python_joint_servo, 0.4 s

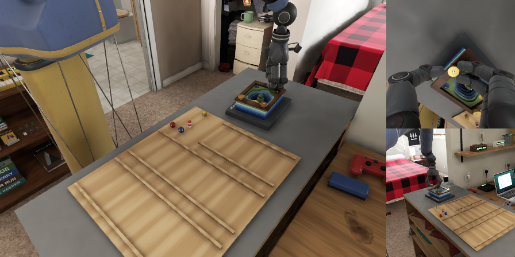R joints 109 -16 -146 72 -33 34 -111, 849 201 939, 0 1 -100, 45 -89 0, 24, tips 0 -24 158, 15 23 160, -15 22 160. Torso joints 805. Camera 953 -728 1438, -35 69 -63, 91 42 -4
arm.servo_j([1.909, -0.273, -2.554, 1.255, -0.567, 0.591, -1.929])
arm.gripper.move(0.024)
arm.move_thumb(0.000, -0.024, 0.158)
arm.move_index(0.015, 0.023, 0.160)
arm.move_middle(-0.015, 0.022, 0.160)
torso.move(0.805)

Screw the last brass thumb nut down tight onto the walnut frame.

arm.servo_j([1.909, -0.273, -2.556, 1.258, -0.565, 0.590, -2.614])
arm.gripper.move(0.019)
arm.move_thumb(0.000, -0.020, 0.158)
arm.move_index(0.015, 0.019, 0.160)
arm.move_middle(-0.015, 0.023, 0.160)
